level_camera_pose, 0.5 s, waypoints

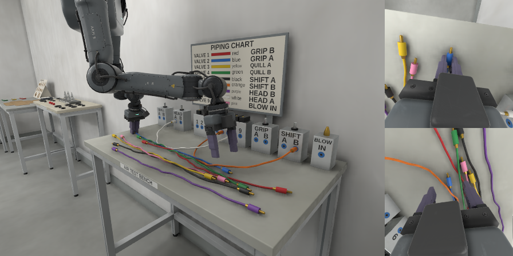R 98 270 696, 14 97 -19, -82 0 -57, 70. L -320 329 1177, -16 97 18, 76 0 65, 14. Base. Camera 344, -1 26 96, 100 3 0
R524567424514597481418500443070 L420582544484597518576500565014 B500500500

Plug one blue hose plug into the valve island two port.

R525567424 L418573546486599504575508566000 B500500501
